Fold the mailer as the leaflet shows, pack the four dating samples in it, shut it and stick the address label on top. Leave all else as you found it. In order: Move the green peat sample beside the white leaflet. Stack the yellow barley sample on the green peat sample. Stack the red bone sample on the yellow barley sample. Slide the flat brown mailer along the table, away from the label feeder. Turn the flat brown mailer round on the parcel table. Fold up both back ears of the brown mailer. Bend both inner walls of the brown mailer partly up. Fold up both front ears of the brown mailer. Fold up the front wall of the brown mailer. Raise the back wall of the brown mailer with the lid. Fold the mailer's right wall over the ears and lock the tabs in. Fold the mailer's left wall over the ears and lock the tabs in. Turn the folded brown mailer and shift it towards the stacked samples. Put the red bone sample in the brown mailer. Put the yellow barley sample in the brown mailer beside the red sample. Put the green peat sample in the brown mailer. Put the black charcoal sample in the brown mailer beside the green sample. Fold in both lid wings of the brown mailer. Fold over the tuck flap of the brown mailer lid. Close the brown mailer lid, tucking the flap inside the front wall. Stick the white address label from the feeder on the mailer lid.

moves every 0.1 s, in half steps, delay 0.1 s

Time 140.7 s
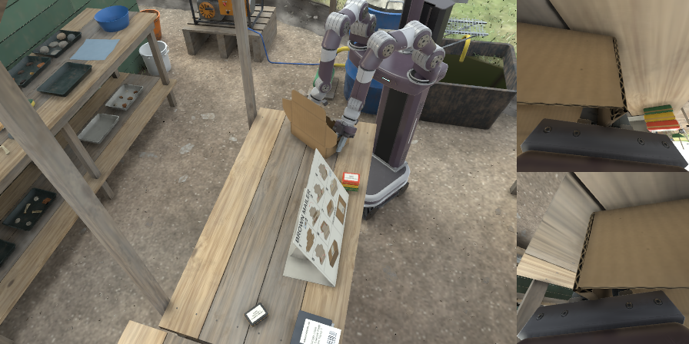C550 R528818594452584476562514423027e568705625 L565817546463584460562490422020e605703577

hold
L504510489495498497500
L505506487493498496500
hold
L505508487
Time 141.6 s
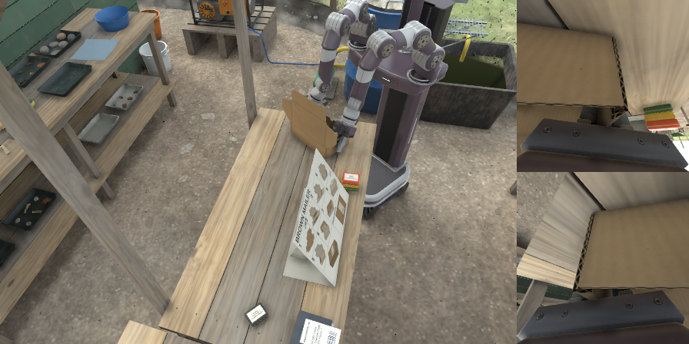C550 R528818594452584476562514423027e568705625 L565818546464584459562489422020e605703577

L505526487
hold
L505522487
L505522487494498499507
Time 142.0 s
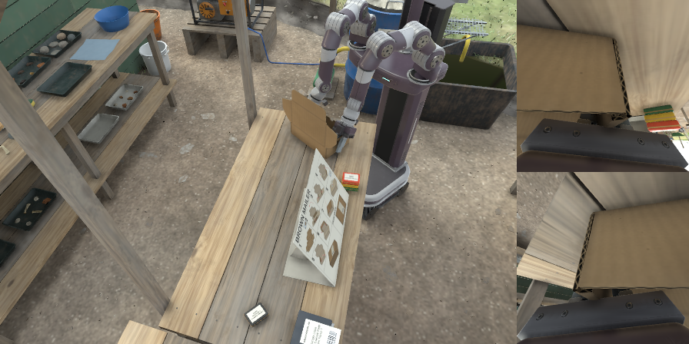C550 R528818594452584476562514423027e568705625 L565818546464584459562489422020e604704577

L505512487
L504504489
L501502489
hold
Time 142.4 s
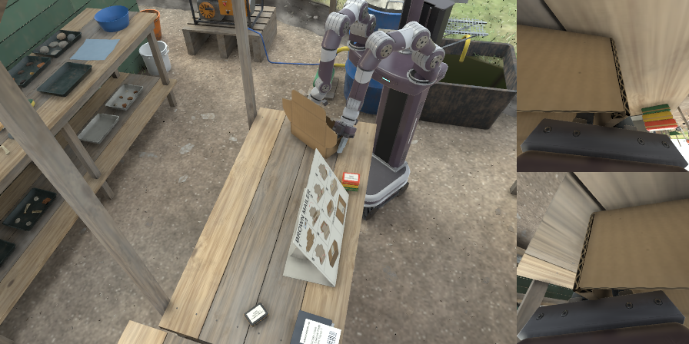C550 R528818594452584477562514423027e569705625 L566818545466584458563487423028e604704577

hold
L499510493
L499516493
L498522495
L499526493
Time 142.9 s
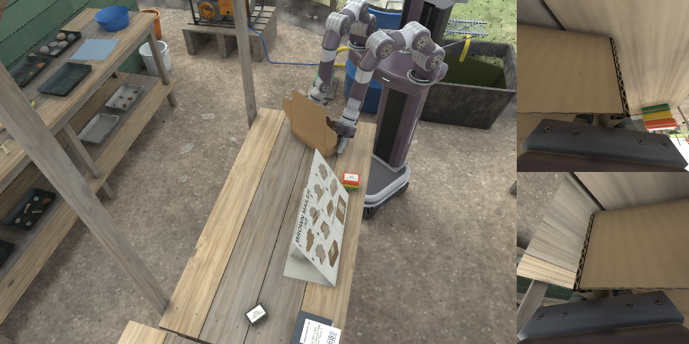C550 R528818594452584476562514423027e568705625 L566818545466584457563487423027e604704577

L499528493
L499528493
L499528493
hold
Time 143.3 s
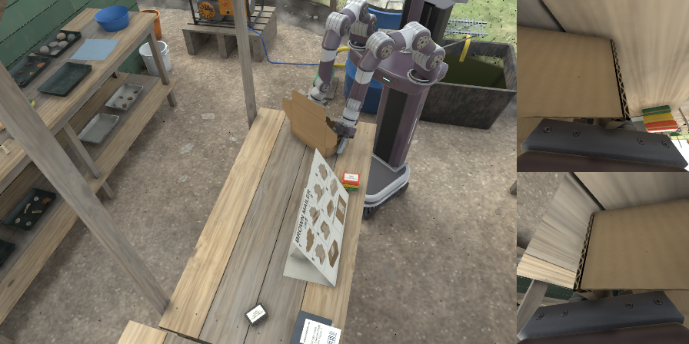C550 R528818594452584476562514423027e568705625 L566819545466585459563487423027e604704577

L498530492
L498526492
L498514492
L498502492
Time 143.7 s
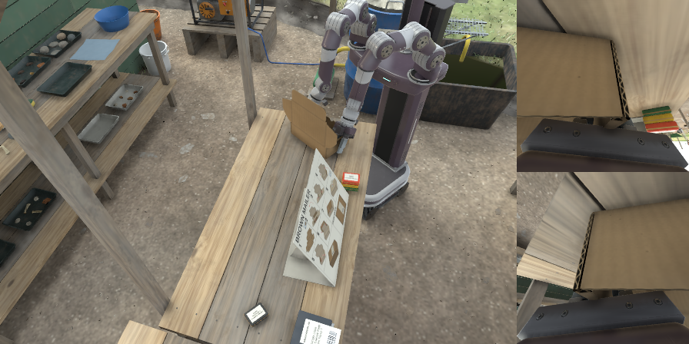C550 R528818594452584476562514423027e568705625 L566819545467585459563487423027e604704577

L498500492
hold
hold
hold
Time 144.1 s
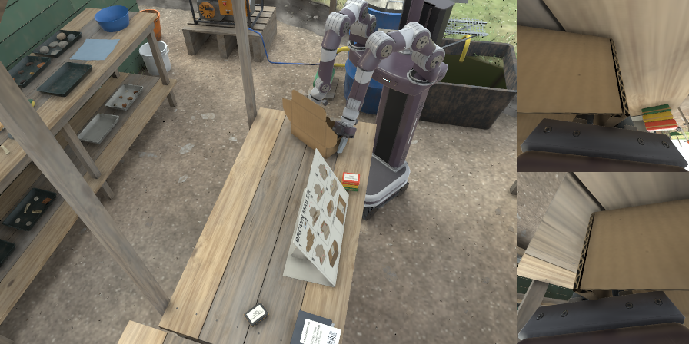C550 R528818594452584476562514423027e568705625 L566818545466584458563487423027e604704577

R499500493484500496495 L491494500508500514495
R504486489474500488481 L487486507518500521481
R503484490479500493500 L489488508514502517500
R503488499491498500500
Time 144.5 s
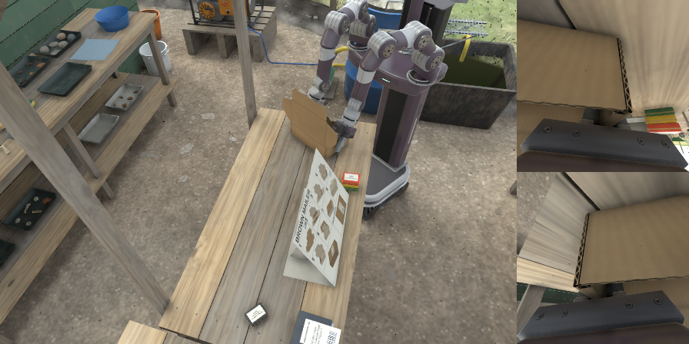C550 R528817592457585470562504422014e568704628 L564817546460584464563497423014e607703576

R502494501
L501498503500500500500
hold
L502500501
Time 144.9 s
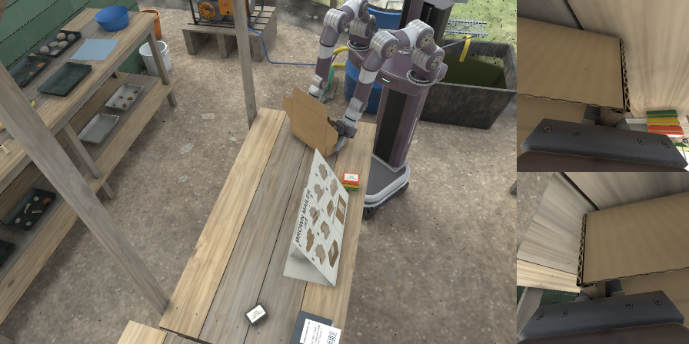C550 R529816592458584466563500422013e568703630 L564816546457584465563500422013e608702576

hold
L504498502
R502492501 L502494501
R500488500 L501488503
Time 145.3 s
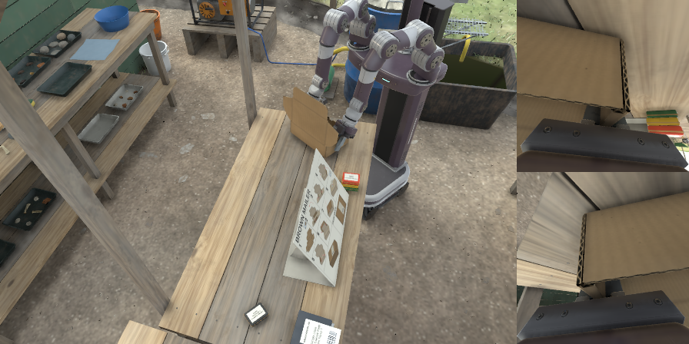C550 R529816592458584466563500422013e568703630 L564816546457583465563500422013e608702576

R500484500 L502484501
R502482501 L503482504
R502488501
L502496501
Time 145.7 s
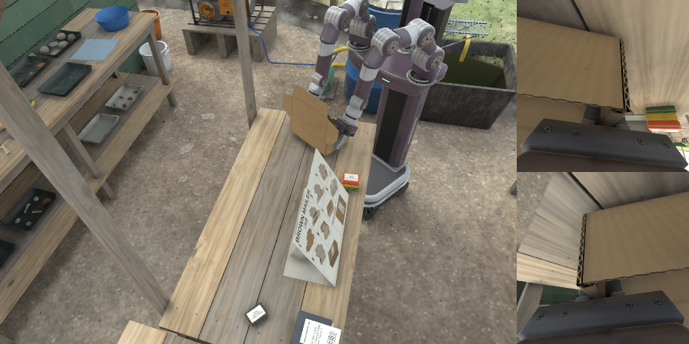C550 R528813592458584466563500422013e569700631 L564813546457583465563500423013e609700576

hold
hold
hold
hold
L504498505
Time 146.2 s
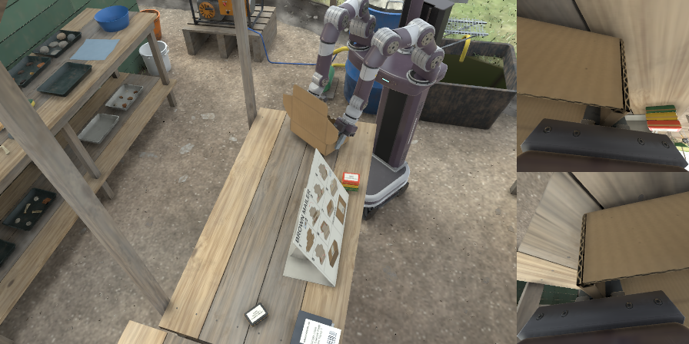C550 R528813592458584466563500422013e569700631 L564813546457583465563500423013e609699576

L506496506
hold
hold
hold
B500502498
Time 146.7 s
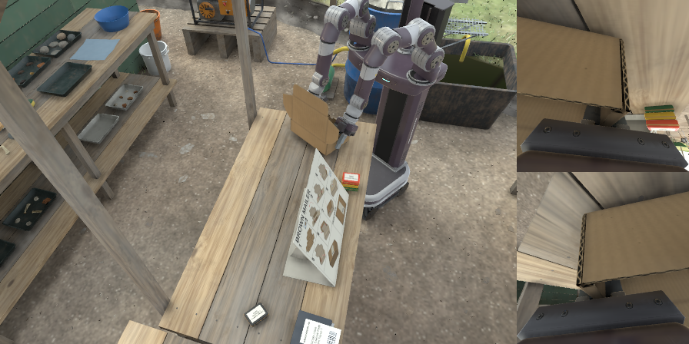C550 R529813592458584466563500423013e569700631 L564813547457583465564500423013e609699576

B498509491
B496519482
L507498499 B494529473
B493538465
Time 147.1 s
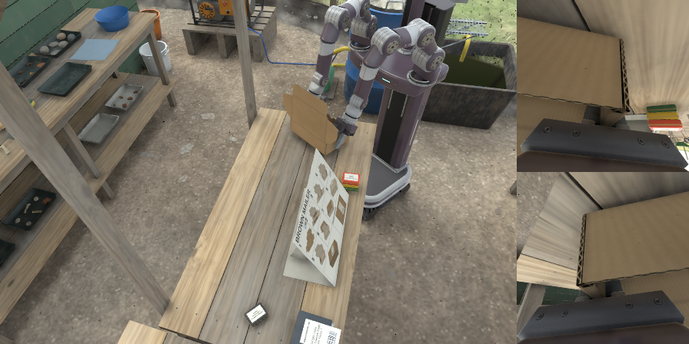C550 R529813593457584467561500421013e571700631 L564813547457584466562500421013e610699575

B492546458
B491553451
B490559445
B490563441
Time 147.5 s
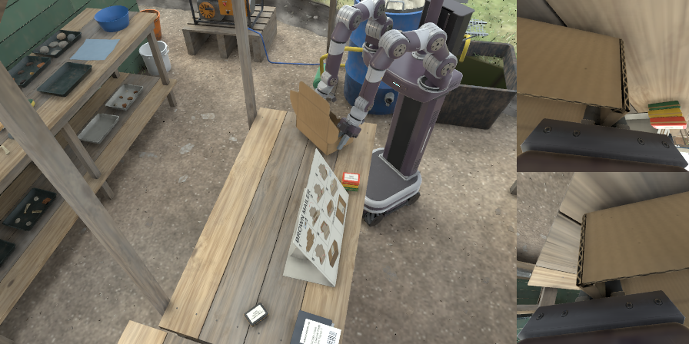C550 R538813595453584472551500414013e583700626 L567812544453583472551500414013e615699566

B489566438
B489567437
B489567437
B489566439
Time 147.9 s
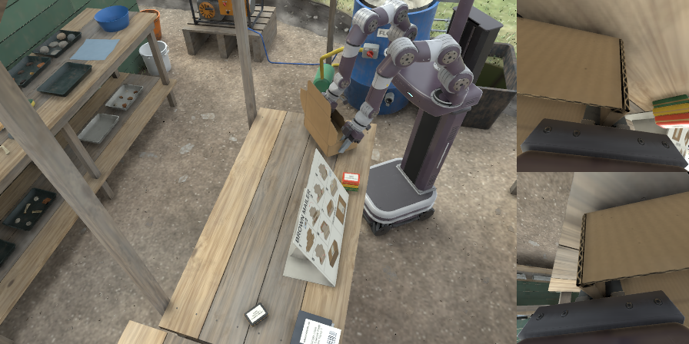C550 R550813595449584481534500406013e600700619 L569813540448583481535500406013e621699554

B490562442
B491557446
B491553450
B491545459
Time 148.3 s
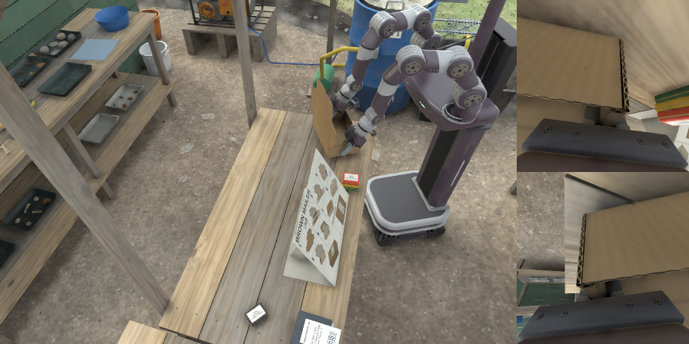C550 R561812593447584491517500401013e614700608 L570812536446583491518501402013e623699541

B493536467
B495527475
R496502507 B497516484
B499507493
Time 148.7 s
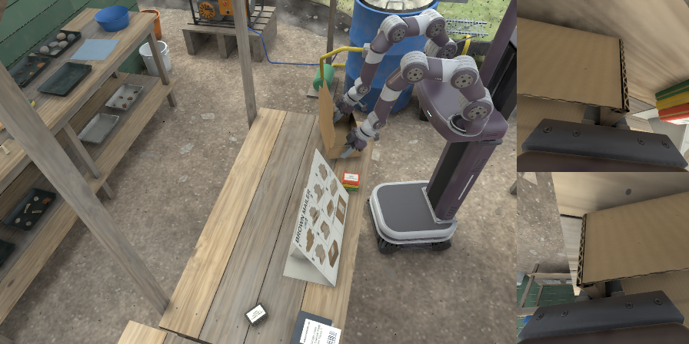C550 R567813591446584497507500400013e622700601 L570813534445584496507500400013e624699533

hold
hold
hold
hold
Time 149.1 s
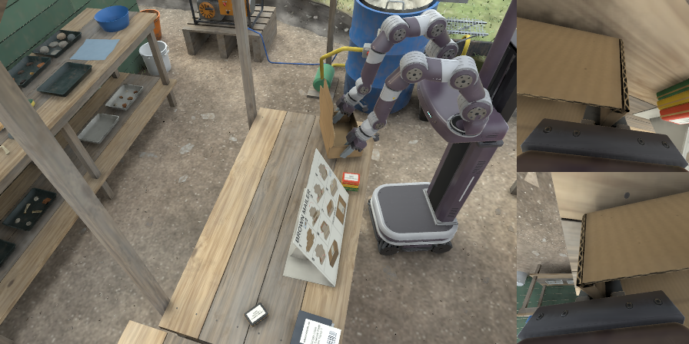C550 R568813592446584497505500400013e623700599 L570813534445583497506500400013e624699531

R503506499500500500500 L503506499500500500500
R503514499 L503514499
R504516502 L502514501
R502512501 L502510501
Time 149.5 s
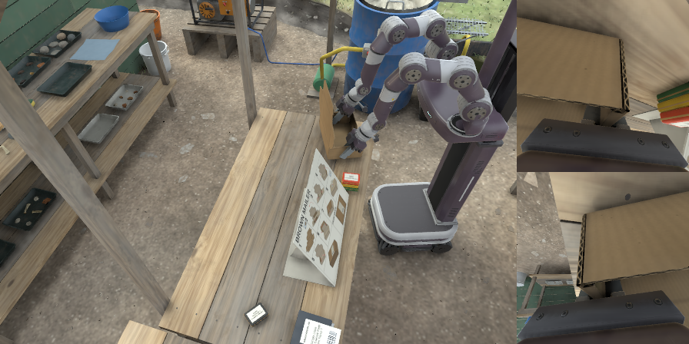C550 R568814591446584497506500400013e622701599 L570815534445584497506500400013e623700531

L502504501
R503500499502500501517 L503500499500500500517
hold
hold
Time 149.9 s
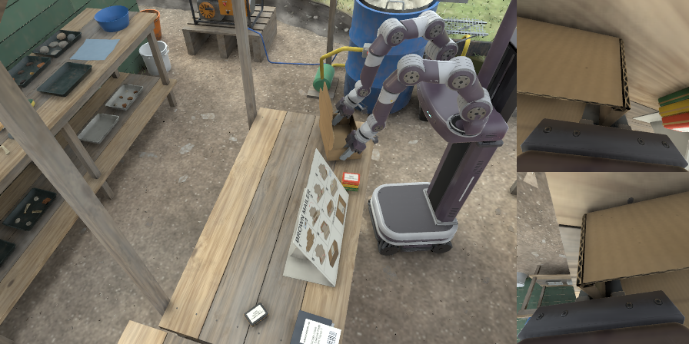C550 R568816591446584497506500400021e622703599 L570816534445584497506500400030e622702532

L502498501
R504492502 L504494502
R522466501 L523468504
R543436501 L545438502
